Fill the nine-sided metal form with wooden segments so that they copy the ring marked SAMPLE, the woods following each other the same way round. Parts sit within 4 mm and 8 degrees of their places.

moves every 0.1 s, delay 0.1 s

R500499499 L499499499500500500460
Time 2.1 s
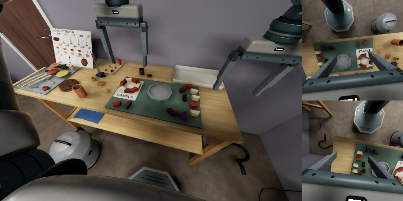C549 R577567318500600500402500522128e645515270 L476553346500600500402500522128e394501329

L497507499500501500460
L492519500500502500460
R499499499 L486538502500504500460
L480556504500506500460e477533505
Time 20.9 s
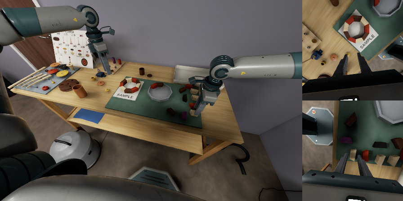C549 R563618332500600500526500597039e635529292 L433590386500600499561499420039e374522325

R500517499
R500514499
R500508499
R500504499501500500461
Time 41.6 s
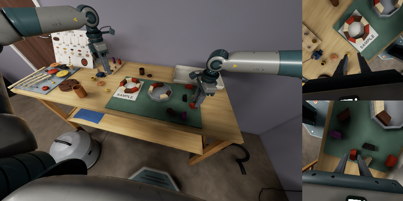C549 R566619346500600499505501600039e632534296 L433590387500600499561499420039e374522325

R500514499
R501508499
R501503498501500500461
hold
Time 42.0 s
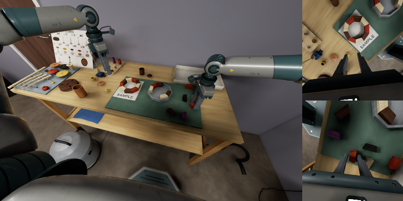C549 R566624346500600499505501600039e632536296 L433590386500600499561499420039e374522325

R500500498
R500500499
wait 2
R500490499
R500480500500501500500
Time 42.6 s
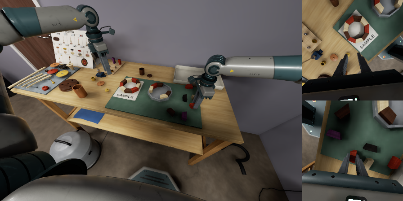C549 R566624346500600500505500600023e632537296 L433590387500600499561499420039e374522325

R496470504500505500500
R490467509500511500500
R479471519500523500500e476481517
R468477529500534500500
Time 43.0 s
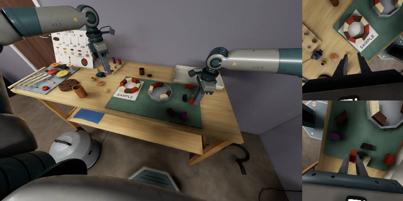C549 R564616348500600500512500599023e631533296 L433590387500600499561499420039e374522325

R458485540500546500500
R450492548501554500500
R446496552501559500500
R445499552502560500500
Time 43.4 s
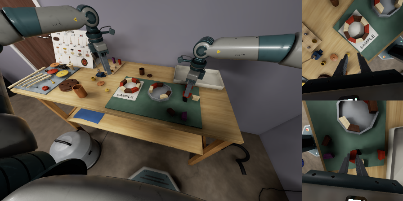C549 R552611360500600499557501582023e619528306 L433590387500600499561499420039e374522325

R447501550502557500500e432501535
R452504545502552500500e435504530
R461507537501542500500e445506523
R471508527501532500500
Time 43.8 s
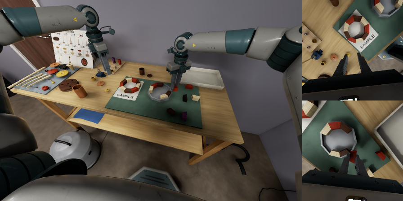C549 R536612376500600499594500534023e598528317 L433590386500600499561499420039e374522325

R483506516501520500500
hold
R498501502
hold
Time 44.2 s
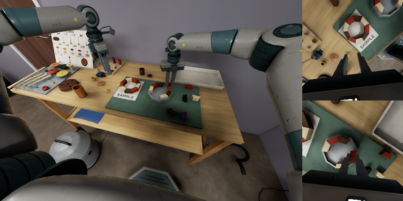C549 R530614382500600500599500512023e588530321 L433590386500600499561499420039e374522325

hold
R501499499
R501500498
R501506497
R501513496
R501518495
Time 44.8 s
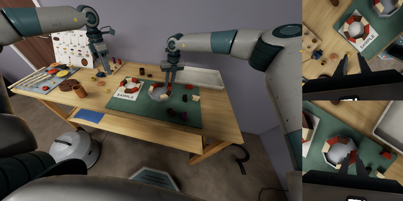C549 R530614382500600500599500512023e588530321 L433590386500600499561499420039e374522325

R502519495
R503516496
R504512496
hold
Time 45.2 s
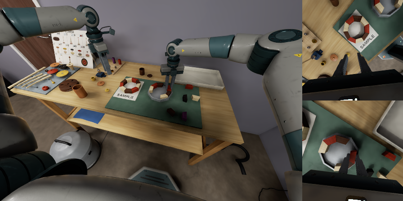C549 R530620381500600500599500512023e589533322 L433590386500600499561499420039e374522325

hold
hold
hold
hold
R501500499500500500516
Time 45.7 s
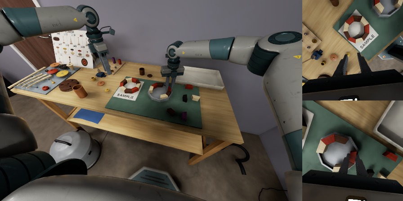C549 R531622380500600500599500512023e590534322 L433590386500600499561499420039e374522325

hold
hold
hold
R500494498
R500485499
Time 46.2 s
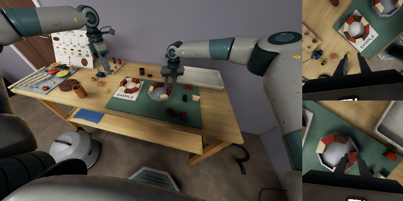C549 R531622380500600500599500512039e589534322 L433590386500600499561499420039e374522325

R504479497500497500500
R511478495500492500500
R524482489500483500500
R541487482500471501500
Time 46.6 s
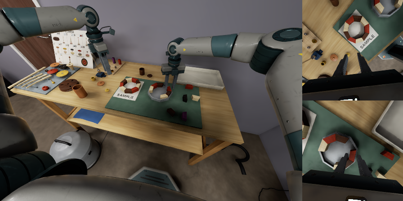C549 R531617380500600500599500515039e591532321 L433590386500600499561499420039e374522325

R559491475500459501500
R573495469500449500500
R579499467500445500500
R577503467500445500500e564509462
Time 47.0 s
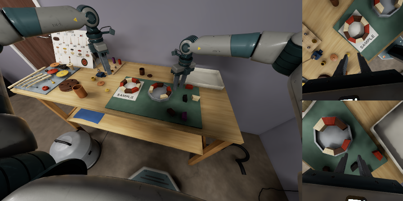C549 R547614374500600500587500550039e606530314 L433590386500600499561499420039e374522325

R567508471499452500500e553510465
R553512477499462500500
R535511484499474500500
R519508490
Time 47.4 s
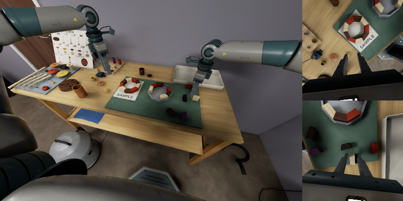C549 R568616365500600501548500588039e625533302 L433590386500600499561499420039e373522325

hold
R503501497500498499500
hold
R501499499
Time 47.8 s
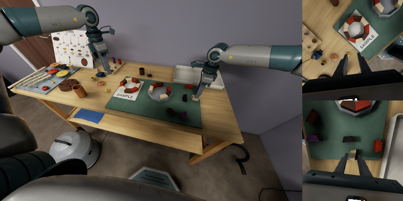C549 R573618362500600500537500593039e628534299 L433590386500600499561499420039e374522325

R501499499500500500500
hold
hold
R500507499
R500514499
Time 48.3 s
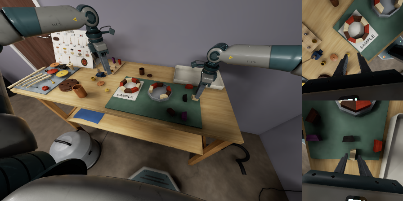C549 R573618362500600500537500593039e628534299 L433590386500600499561499420039e374522325

R500517499
R500514499
R500508499
R500504498500499500461
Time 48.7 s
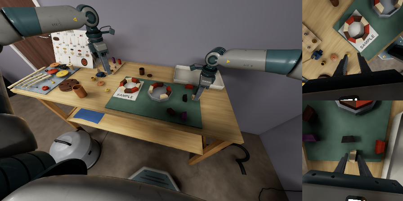C549 R573623363500600500537500593039e628537300 L433590386500600499561499420039e374522325

hold
hold
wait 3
R501490499
R500480500
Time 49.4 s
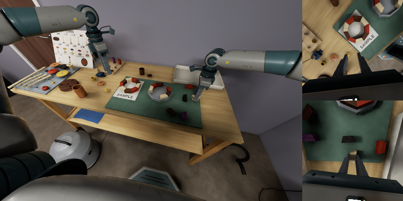C549 R573624362500600500536500593023e628537300 L433590386500600499561499420039e374522325

R495470503501502500500
R487467507500504500500
R473470515500507500500e475485517
R459476523500509500500e461487527
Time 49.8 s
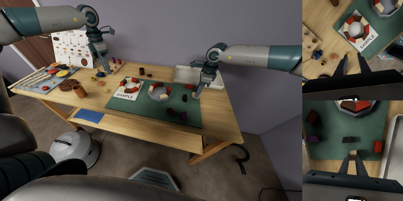C549 R572617363500600500537500593023e627534300 L433590386500600499561499420039e374522325

R445485532500512500500e447492536
R436492537501515500500e437497540
R431497540501516500500
R430499541502516500500
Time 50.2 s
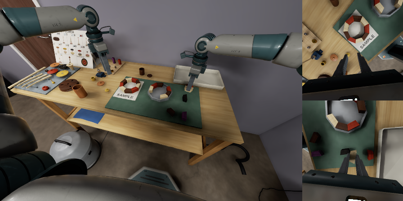C549 R557611372500600499548501588023e614531310 L433590386500600499561499420039e374522325

R433501539502516500500
R439503535502515500500
R450507528501512500500
R463508521501509500500
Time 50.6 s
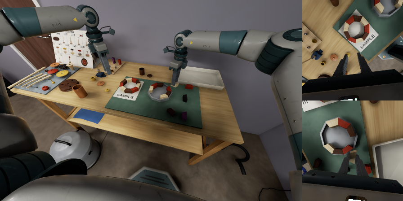C549 R536611385500600499562500578023e591532321 L433590386500600499561499420039e374522325

R478506512
hold
hold
hold
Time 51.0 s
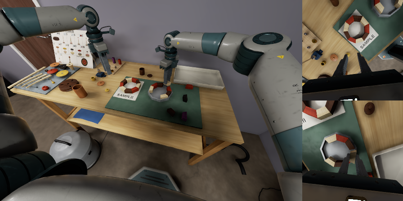C549 R527614390501600500568500573023e580535324 L433590386500600499561499420039e374522325

hold
hold
R500503499
R499506499
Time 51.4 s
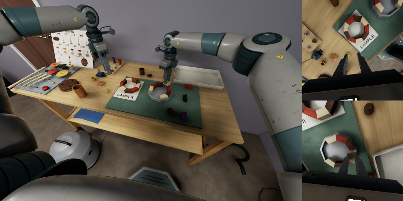C549 R526614391500600500568500573023e580535324 L433590386500600499561499420039e374522325

R498511497
R497514495
R498515495
R499515497
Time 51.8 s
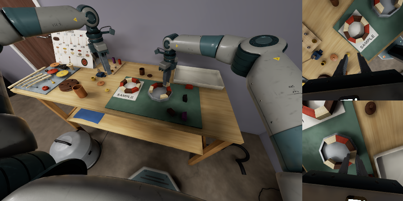C549 R526617390501600500568500573023e579537325 L433590386500600499561499420039e374522325

R501513499500500501500
R501511500
hold
hold
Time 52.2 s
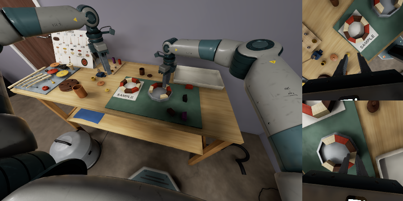C549 R526621390500600500568500573023e580540325 L433590386500600499561499420039e374522325

hold
R502501500501500500516
hold
hold
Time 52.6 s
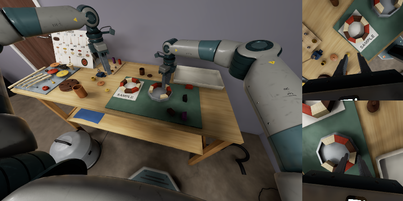C549 R526622390500600500568500573039e580540325 L433590386500600499561499420039e374522325

R501498499500500500500
R501496498
R500489498
R501482498500499500500
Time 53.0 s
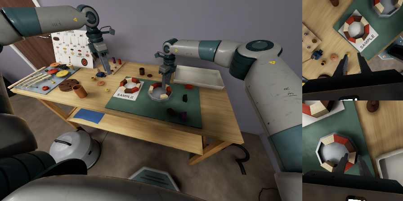C549 R526622390500600500568500573039e580540325 L433590386500600499561499420039e374522325

R507478499500497500500
R516479499500494500500
R533484499500489500500
R551489500500483500500
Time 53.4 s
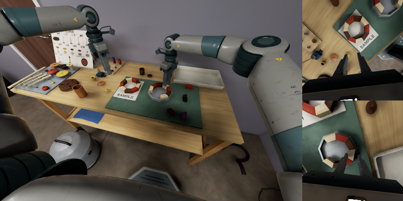C549 R528616390500600500565500576039e581537324 L433590386500600499561499420039e374522325

R568493501500477500500
R579497502500473500500e547501484
R581501501500473500500
R576506501500474500500
